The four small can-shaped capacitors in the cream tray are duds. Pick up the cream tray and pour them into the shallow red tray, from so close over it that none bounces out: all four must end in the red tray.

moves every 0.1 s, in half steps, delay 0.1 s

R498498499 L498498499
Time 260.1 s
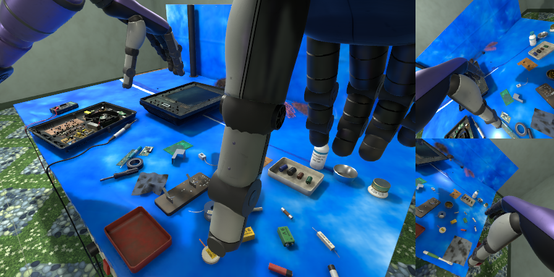C530 R525540296500600500571500570168t526482716i537682718m507683719r478684713l451681680e552504167 L459554438500600500429500430168t526519716i537318718m507317719r478316713l451319680e329540423

R498498499 Li499500500m500503500
Li497500500m500534497r500518502l500504502
Li493500499m501577474r501572489l503539511
Li492500499m503594433r503603448l510593492
Li493500499m503566426r504586407l513605443
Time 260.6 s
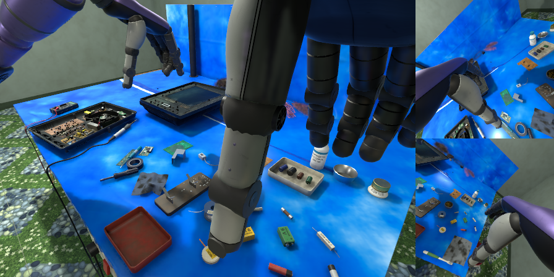C530 R525540296500600500571500570168t526482716i537682718m507683719r478684713l451681680e552504167 L459554438499600500429500430135t526519716i530318718m508397689r479392697l455368690e329540423

Lm503527448r503538420l508566421
Li499500500m501506480r502506459l502517439
Lm501502489l500499478
Lm500500492r500500497l500497492
L497498497l501498495
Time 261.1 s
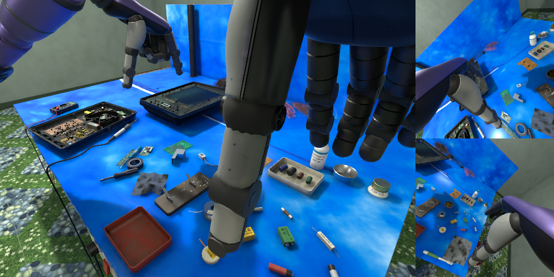C530 R525540296500600500571500570168t526482716i537682718m507683719r478684713l451681680e552504167 L459554438500600500429500430121t526519716i527318717m511425632r483430617l462433609e329540423

hold
Ll501500498
hold
hold
hold
L503498497t500499500i500503501
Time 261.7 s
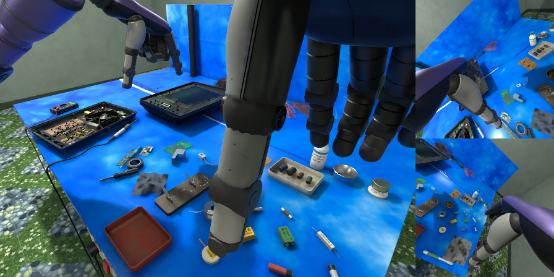C530 R525540296500600500571500570168t526482716i537682718m507683719r478684713l451681680e552504167 L459554438500600500429500430122t526519716i527318717m511424630r482430616l463431605e328540423

L523502490497500497500t500491501i500516502
L547510484495500493500t500488502i500518502
L572518478493500492500t500484501i500514501
L591520473492500491500t500487500
L599524470493500489500t500498500i500503500r500499499e578520483
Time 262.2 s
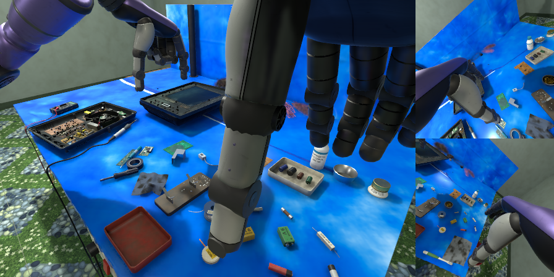C530 R525540296500600500571500570168t526482716i537682718m507683719r478684713l451681680e552504167 L472557435504600494429499430096t527503718i527337720m511424630r482430616l463431605e340542421

L599526470494498488500t500489502i500516501m500500496r500499496l501500496
L595526472494498488500t500495500i500503500m500499500r500499500l501500499
L595528472494498485500t500482500i500510501m500500497r500499497l501500497
L596532470495498483500t500507499i500492499m500500503r500500502l500500502
L595534469494498485500t500506499i500493499m500500502e561534475
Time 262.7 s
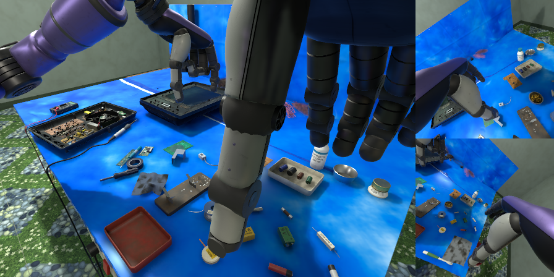C530 R525540296500600500571500570168t526482716i537682718m507683719r478684713l451681680e552504167 L500565426511598485429497430076t527488718i527348721m511424627r483429613l463431602e359547415

L594536470494498485500
L592536472495498483500r500500501
L592540472497498485500
L591544473497496485500
L590546472495496483500
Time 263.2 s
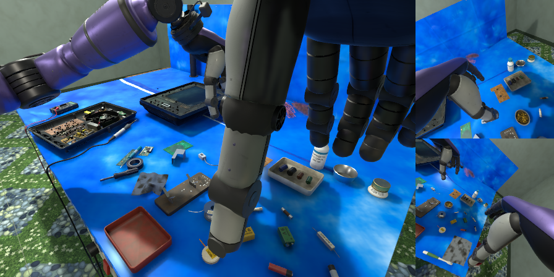C530 R525540296500600500571500570168t526482716i537682718m507683719r478684713l451681680e552504167 L527575418518596477428496431089t527497717i527339719m511424630r483430615l462431604e377552406

L588550474495496483500e556536463
L585554474496496486500e555536457
L584556473497496485500e558544454
L580564475497494485500e551550454
L574572478495494483500e548552454
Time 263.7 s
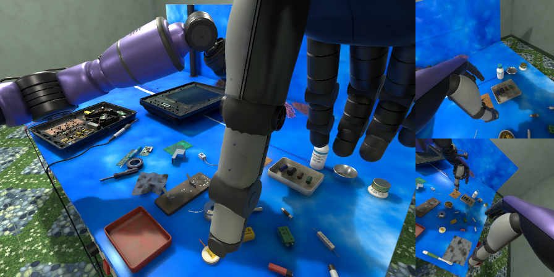C530 R525540296500600500571500570168t526482716i537682718m507683719r478684713l451681680e552504167 L552590410525592469428496431089t527497717i527339719m511424630r483430615l462431604e392559394

L565580480495494483500e542558457
L554584484497494485500e534558461
L534576489500494487500
L518558494502494488500
L505528497
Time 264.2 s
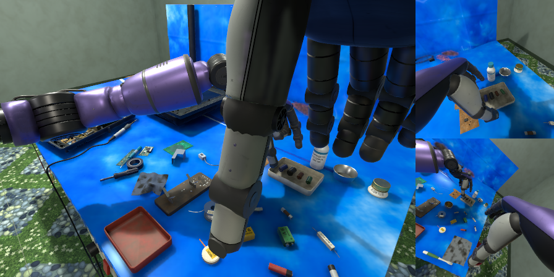C530 R525540296500600500571500570168t526482716i537682718m507683719r478684713l451681680e552504167 L568612406532588464428497431089t527497717i527339719m511424630r483430616l462431604e399570387

L498508499
hold
hold
L497498497498500499500
hold
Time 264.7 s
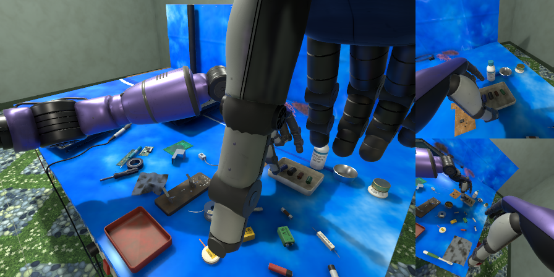C530 R525540296500600500571500570168t526482716i537682718m507683719r478684713l451681680e552504167 L569614406535587465430500429089t527497717i527339719m511424630r483430616l462431604e397572388

L496504499
L494520498
L494534498
L494540498
L496532499
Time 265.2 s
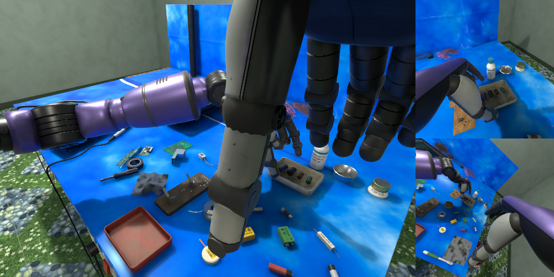C530 R525540296500600500571500570168t526482716i537682718m507683719r478684713l451681680e552504167 L568620406535587465429500429089t527497717i527339719m511424630r483430616l462431604e396576388

L497520497
L497510497
L497504497
L497498497
hold
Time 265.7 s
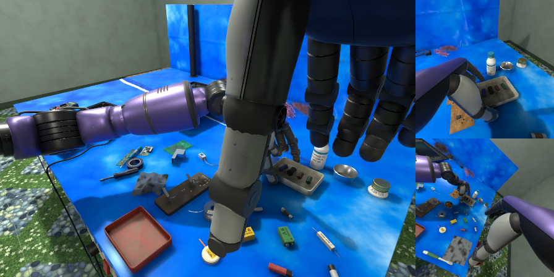C530 R525540296500600500571500570168t526482716i537682718m507683719r478684713l451681680e552504167 L568625406536586464429500429089t527497717i527339719m511424630r483430616l462431604e396578387

Lt500490500i500509500
Lt500487500i500513500
Lt500487500i500512500
Lt499489500i499512500
Lt500494500i500507500m500500498r500500498l501500499
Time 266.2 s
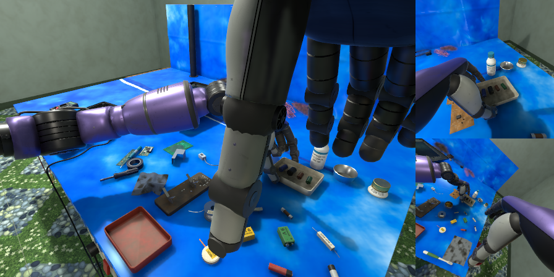C530 R525540296500600500571500570168t526482716i537682718m507683719r478684713l451681680e552504167 L568625406536586464429500429071t527485717i527351719m511424630r483430616l462431604e396578387

Lt500481499i501519499m500501494r500500495l501499496
Lt502468497i503532497r500500495
Lt502465497i503534497m500500494r500500495l501499496
L497488497t502462496i503537496m501500494r500499495l501499496
L497474497m501500494r500499495l501499496
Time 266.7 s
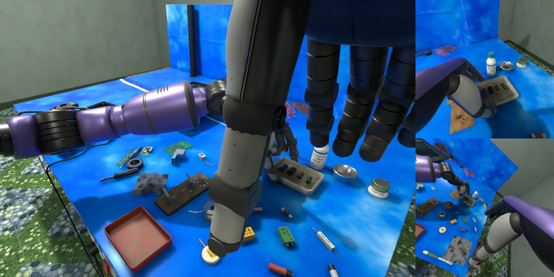C530 R525540296500600500571500570168t526482716i537682718m507683719r478684713l451681680e552504167 L568625406535586464429500429068t527483718i526353719m511424623r483429610l463430599e396578387

L498454499m500500495r500499495l501499496
L498438499m500500495r500499495l500499496e527460486
L497446497m500500495r499499495l500499496
L497472497m500499495r499499495l500499496
L497496497
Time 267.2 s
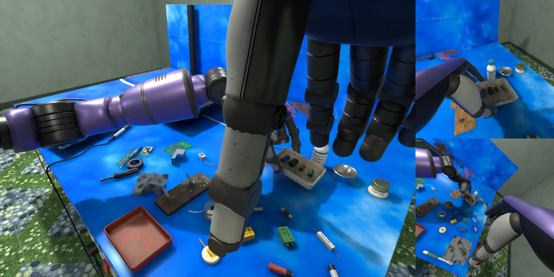C530 R525540296500600500571500570168t526482716i537682718m507683719r478684713l451681680e552504167 L568613406536587465430500429068t526483718i526354719m511424614r483428602l462428592e397572388

Lm500498497r500498497l500499497
hold
hold
Lm500499499r499498499
L495494496
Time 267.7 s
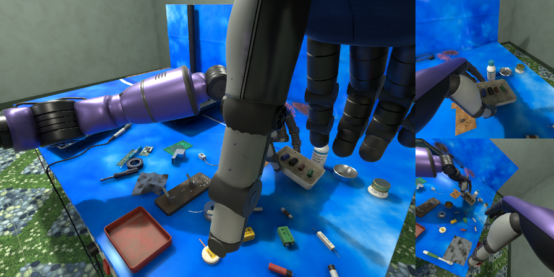C530 R525540296500600500571500570168t526482716i537682718m507683719r478684713l451681680e552504167 L568613406536586465429500429069t526483718i526354719m511422610r483426598l462427589e397572388

hold
L495492496
hold
hold
L484482500494502495500
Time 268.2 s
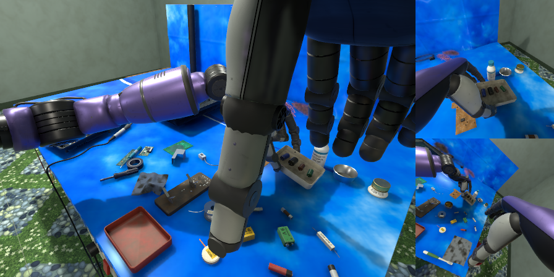C530 R525540296500600500571500570168t526482716i537682718m507683719r478684713l451681680e552504167 L568613406536587465430500429069t526483718i526354719m511421609r482425598l461427589e396572389

L466464501487506487500
L442444502483512483500
L425434501480518484500
L414434495482520488500
L406442488487520494500e446512531
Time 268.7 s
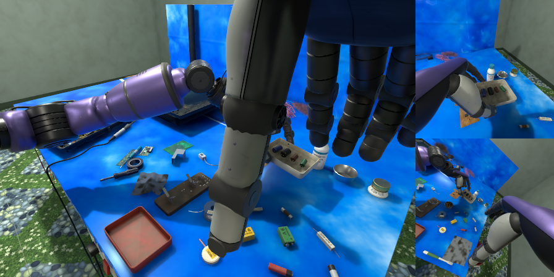C530 R525540296500600500571500570168t526482716i537682718m507683719r478684713l451681680e552504167 L555600405543577453424502435069t526483718i526353719m511421609r482425598l461427589e377581401

L403450486492520501500
L400456486495520503500
L397468484493522505500
L396474482493522505500
L394480481496520505500e449508518
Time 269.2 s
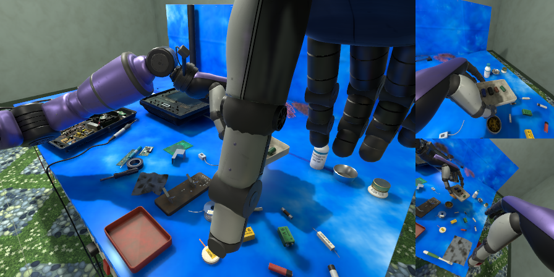C530 R525540296500600500571500570168t526482716i537682718m507683719r478684713l451681680e552504167 L527589400538574445416503445069t526483718i526354719m511421609r482425598l461427589e356585411

L394484478496520505500e448508517
L394490478495520506500e449512512
L393500480495518506500e446514510
L394504478498518506500e442514507
L392506477499518507500e444512506
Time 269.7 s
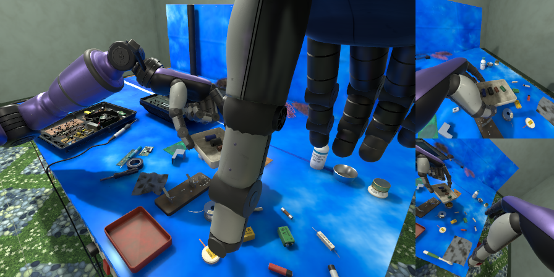C530 R525540296500600500571500570168t526482716i537682718m507683719r478684713l451681680e552504167 L498587393531575442411503455069t526483718i526354719m511421609r482425598l461427589e332589416

L394508476501518508500e447506506
L396510475505518509500
L396512472514516511500
L397512468520516514500
L404516466526516516500
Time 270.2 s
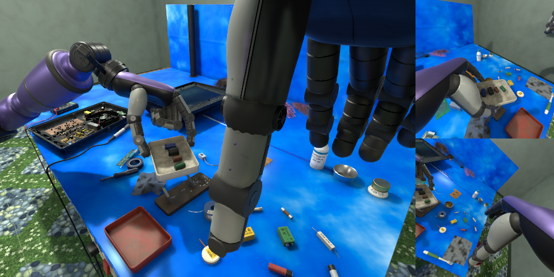C530 R525540296500600500571500570168t526482716i537682718m507683719r478684713l451681680e552504167 L468590387523582447406503465069t526483718i526354719m511421609r482425598l461427589e309588419

L415520465530514517500
L431520465532512518500
L447520464532510518500
L464516471527510514500
L479512478520508511500
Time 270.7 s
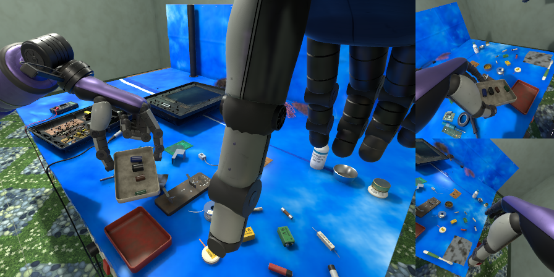C530 R525540296500600500571500570168t526482716i537682718m507683719r478684713l451681680e552504167 L448597379510596473404502472069t526483718i526354719m511421609r482425598l461427589e302581420

L490504490511506509500
L497500495
L498498499497502503500
hold
L498494499
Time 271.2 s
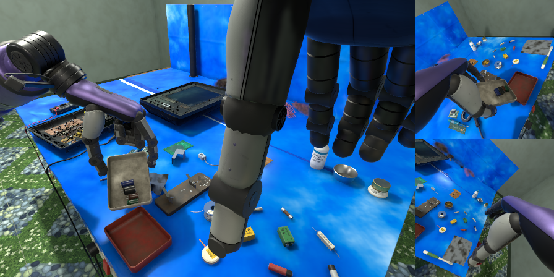C530 R525540296500600500571500570168t526482716i537682718m507683719r478684713l451681680e552504167 L446599378505598480403500474069t526483718i526354719m511421609r482425598l461427589e305580421

L500490490507502503500e525492505
L503486484519500505500
L506482474528500507500
L508482468534500509500
L509482464536502509500
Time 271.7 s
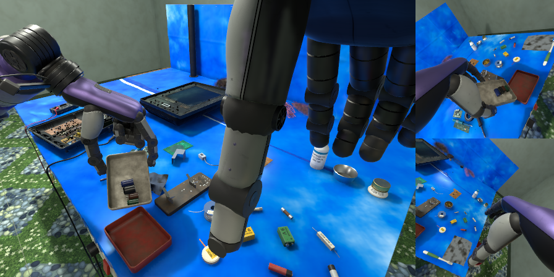C530 R525540296500600500571500570168t526482716i537682718m507683719r478684713l451681680e552504167 L447597375501600494403500474069t526483718i526353719m511421609r482425598l461427589e317573422

L509484461537502512500
L510488459537502512500
L511488458537502512500
L511488458537502512500
L511490455537502512500e607454473
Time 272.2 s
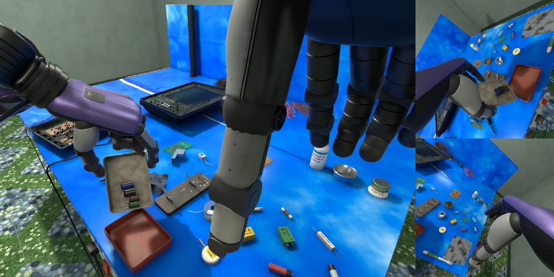C530 R525540296500600500571500570168t526482716i537682718m507683719r478684713l451681680e552504167 L449594368493596529404501474069t526483718i526354719m511421609r482425598l461427589e346561419

L511494452534502512500e599438470
L511496455534502512500e590426468
L510498459531502510500e577420465
L509498461526502509500e563410464
L505498465522502508500e550404461
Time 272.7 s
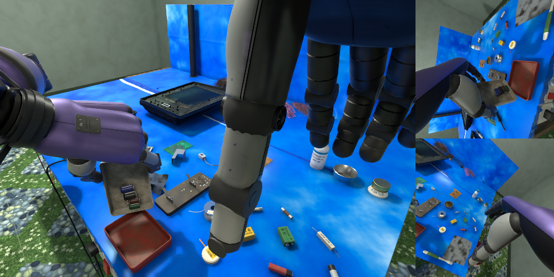C530 R525540296500600499571500570168t526482716i537682718m507683719r478684713l451681680e552504167 L452592359485580558404501474069t526483718i526354719m511421609r482425598l461427589e371537408

L505500468519502508500e542410462
L503504474518502507500e537422461
L505504475516502505500e535432457
L504500473515502504500e535440454
L504498473515502504500e536440447
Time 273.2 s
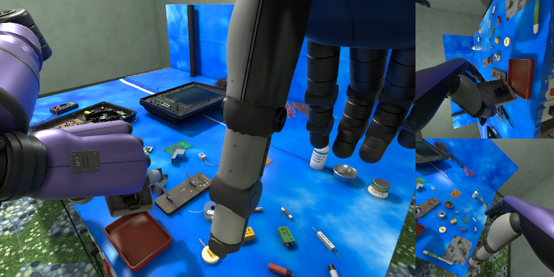C530 R525540296500600499571501570168t526482716i537682718m507683719r478684713l451681680e552504167 L453593353481565574403500474069t526483718i526354719m511421609r482425598l461427589e386513392

L503506474515502507500e538446441
L507506475516502505500e539452439
L506502471515502504500e539458433
L504500473515502504500e535458431
L503502474516500505500e535464431
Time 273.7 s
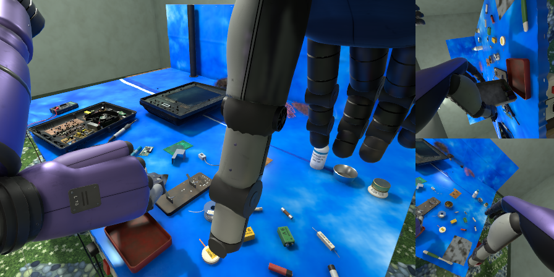C530 R525540296500600499571501570168t526481716i537682718m507683719r478684713l451681680e552504167 L455593347478549584403500474069t526483718i526354719m511421609r482425598l461427589e399497371

L505504475516500505500e535472431
L505504475516502505500e532474428
L503502477516502505500e530480431
L504502480513502503500e525492443
L503504484509502502500e517496463
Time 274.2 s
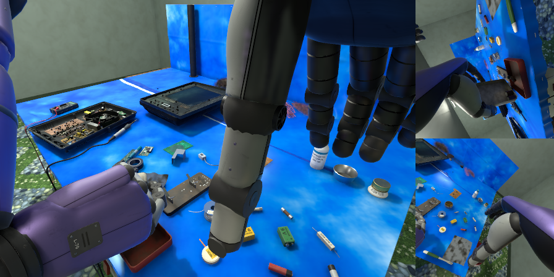C530 R525540296500600499571500570168t526481716i537682718m507683719r478684713l451681680e552504167 L456593342475532591403500474069t526483718i526354719m511421609r482425598l461427589e409489348

Le506500487
hold
hold
hold
L498498499500500500500
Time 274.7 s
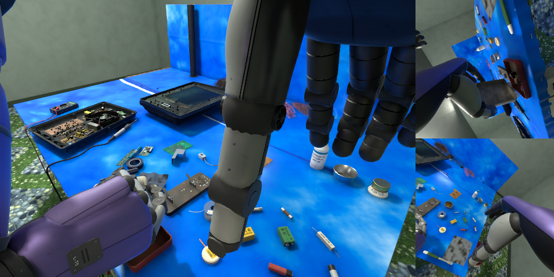C530 R525540296500600500571500570168t526481716i537682718m507683719r478684713l451681680e552504167 L456594340476530592403500475069t526483718i526354719m511421609r482425598l461427589e410488345

hold
L498500499
L500502497
hold
hold
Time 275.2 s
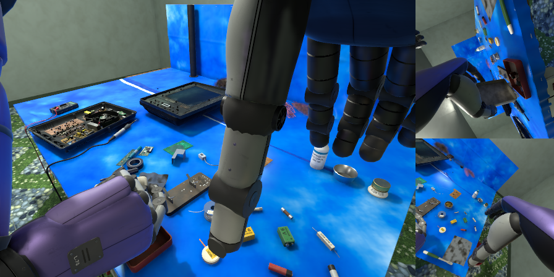C530 R525540296500600500571500570168t526481716i537682718m507683719r478684713l451681680e552504167 L456594340476530592403500475069t526483718i526354719m511421609r482425598l461427589e410489345

hold
L498486506491500498500e479508548
L500472518483500496500e457510588
L504460534472498493500
L507454545466496491500
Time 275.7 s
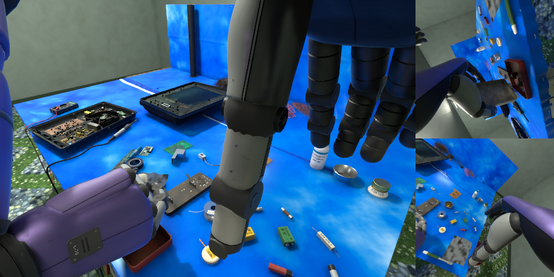C530 R525540296500600500571500570168t526481716i537682718m507683719r478684713l451681680e552504167 L457591343477538589403499475069t526483718i526354719m511421609r482425598l461427589e402488359

L513452547465496489500
L519458549466496488500
L525464551466494488500
L530468552464494487500e413528592
L533472555466494485500e419536584
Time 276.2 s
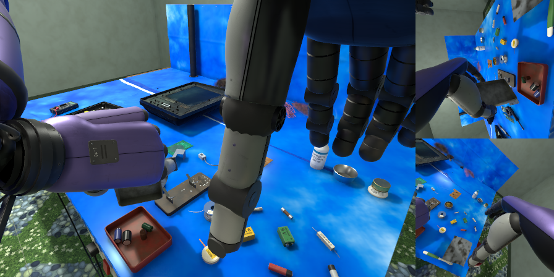C530 R525540296500600500571500570168t526481716i537682718m507683719r478684713l451681680e552504167 L463582355477567570404498471069t526483718i526354719m511421609r482425598l461427589e376487386

L537474556467494484500e428544576
L541480557467492484500e437550568
L544486557467492484500
L547492556468492482500
L550496556470492480500
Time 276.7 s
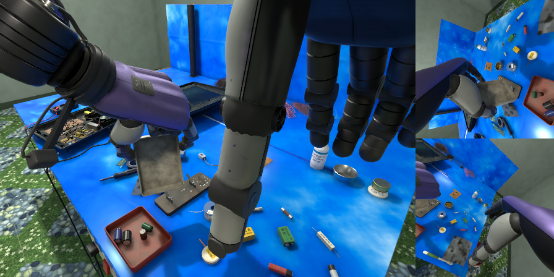C530 R525540296500600500571500570168t526481716i537682718m507683719r478684713l451681680e552504167 L475579368481589542407497464069t526483718i526354719m511421609r482425598l461427589e360498402

L551500554470490480500e470564543
L554504554470490480500e478564536
L558508552471488479500e484566533
L562514550470488476500e492572529
L566518549470488476500e497574526
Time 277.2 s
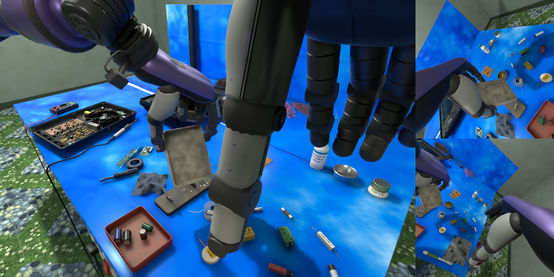C530 R525540296500600500571500570168t526481716i537682718m507683719r478684713l451681680e552504167 L491581381490599511411496455069t526483718i526354719m511421609r482425598l461427589e355512410

Re504510514 L566520549473486476500e504576521
L570524547473486476500e509578518
L574530542473486473500e514580514
L578536540474484471500e521578509
L581540537476482473500
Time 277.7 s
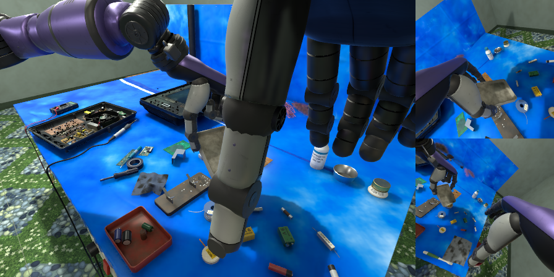C530 R525540296500600500571500570168t526481716i537682718m507683719r478684713l451681680e552504167 L513588392507598482416496446069t526483718i526354719m511421609r482425598l461427589e358528413

L583542534476482473500
L584546532479482472500
L586550531480484471500e539586490
L585552525481484472500e541582484
L584552524485482475500e550582476
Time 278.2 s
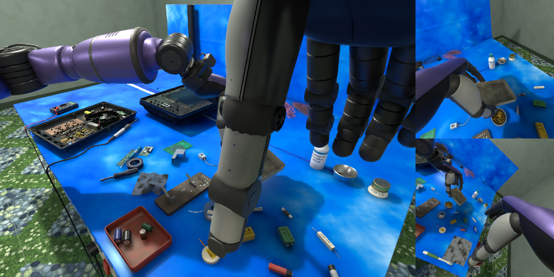C530 R525540296500600500571500570168t526481716i537682718m507683719r478684713l451681680e552504167 L538600400528588461423496437069t526483718i526353719m511421609r482425598l461427589e368547411

L583556521486484476500e556580469
L581560517492486481500
L577560516499486486500
L564550510503488493500
L548540508510490498500
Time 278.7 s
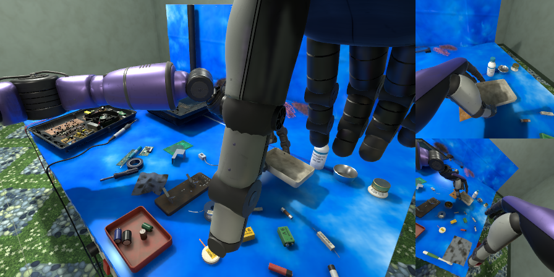C530 R525540296500600500571500570168t526481716i537682718m507683719r478684713l451681680e552504167 L561616405540579453427496432069t526483718i526353719m511421609r482425598l461427589e385561400

L530532504
L516526500507492498500
L504522498
L501514496
L498508496
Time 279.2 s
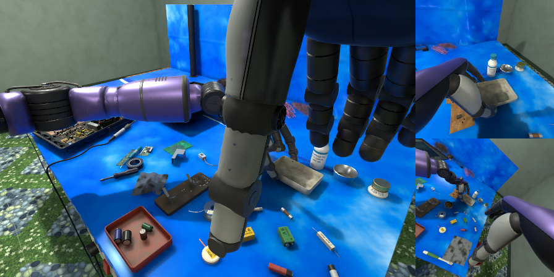C530 R525540296500600500571500570168t526481716i537682718m507683719r478684713l451681680e552504167 L568624406541581457429498430069t526483718i526354719m511421609r482425598l461427589e390563396

hold
hold
L497500497502500501500
Lt502472498i502528498
Lt500490500i500510500
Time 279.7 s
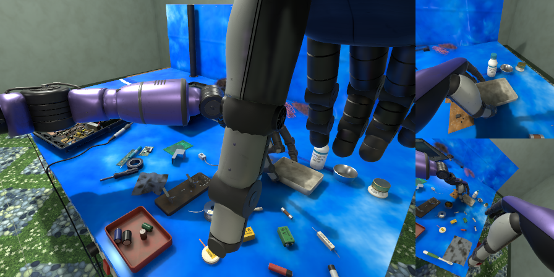C530 R525540296500600500571500570168t526481716i537682718m507683719r478684713l451681680e552504167 L568624407542580458429500429069t526483718i527354719m511421609r482425598l461427589e389564397

Lt500501500i500499500l500500501
Lt500502500i500498500l500500501
Lt500503500i500497500l501500500
Lt500503500i500496500l501500500
Lt500509500i500490500m500502509r500501503l501503506
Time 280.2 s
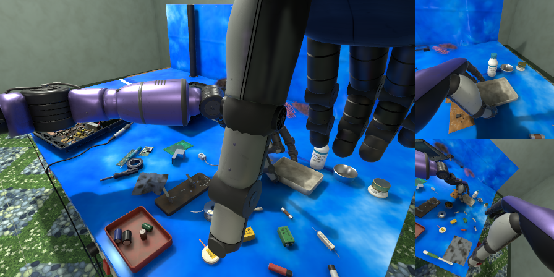C530 R525540296500600500571500570168t526481716i537682718m507683719r478684713l451681680e552504167 L568625407542581458430500429074t527486718i527350719m511421609r482425598l461427589e389564396

Lt499510500i499493500m500504513r500504511l500501506
Lt500506500m500502515r500502508l502504510
Lt500501500m500500510r500501504l501501506
L498492496t500504500i500495500m500499507r501503506
L497476495t500506500i501493500l501500503
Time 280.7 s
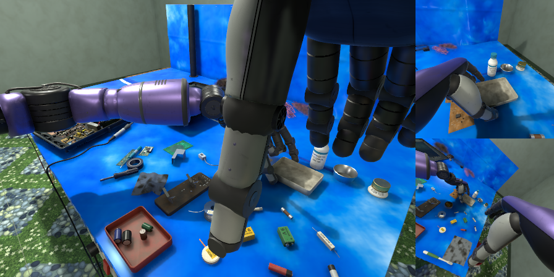C530 R525540296500600500571500570168t526481716i537682718m507683719r478684713l451681680e552504167 L568625406542581458430500429086t526495718i526342719m511424627r482428607l462431599e389564396

L495454496i500494500r500502505l501500503e519486487
L493428497i500497500r500499503l501500503e519472490
L490412497m500500501l501501502e514470489
L485408493r500499502e513468490
L479410491l501501501e508470493
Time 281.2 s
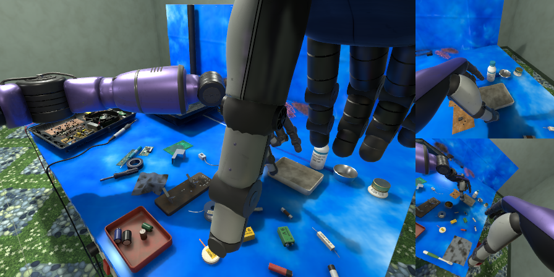C530 R525540296500600500571500570168t526481716i537682718m507683719r478684713l451681680e552504167 L567609406543581459430501428096t526501718i526335719m511424630r483430614l463431603e387553399

L472416487e500472500
L466422485
L464436484
L469454485
L482478491
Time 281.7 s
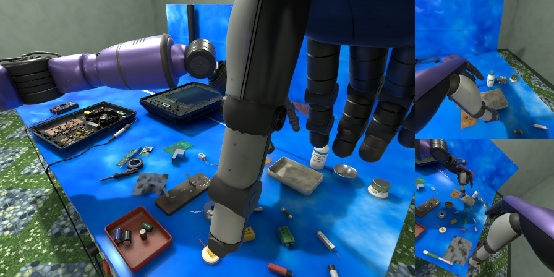C530 R525540296500600500571500570168t526481716i537682718m507683719r478684713l451681680e552504167 L559589403543581460431502428096t526501718i526335719m511424630r483430615l463432604e378544405

hold
R498498499 L498500499
hold
hold
hold
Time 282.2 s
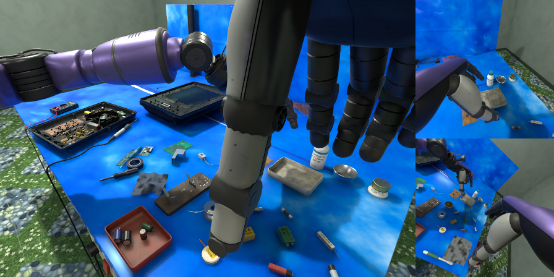C530 R525540296500600500571500570168t526481716i537682718m507683719r478684713l451681680e552504167 L557587402542581458430500429096t526501718i526335719m511424630r483430615l463432604e379544404

hold
hold
hold
hold
hold
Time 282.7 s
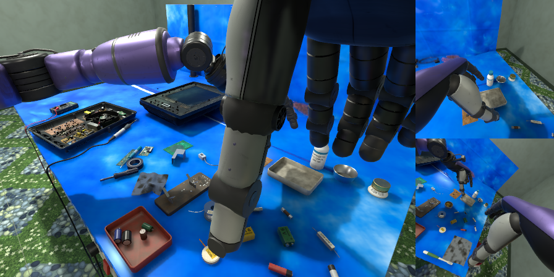C530 R525540296500600500571500570168t526481716i537682718m507683719r478684713l451681680e552504167 L557587402542581458430500429096t526501718i526335719m511424630r483430615l463432604e379544404

hold
hold
hold
hold
hold
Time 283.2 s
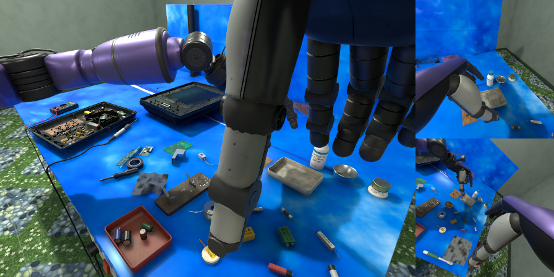C530 R525540296500600500571500570168t526481716i537682718m507683719r478684713l451681680e552504167 L557587402542581458430500429096t526501718i526335719m511424630r483430615l463432604e379544405

hold
hold
hold
hold
hold
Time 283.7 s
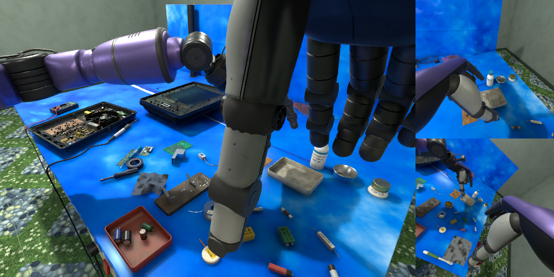C530 R525540296500600500571500570168t526481716i537682718m507683719r478684713l451681680e552504167 L557587402542581458430500429096t526501718i526335719m511424630r483430615l463432604e379544405

done
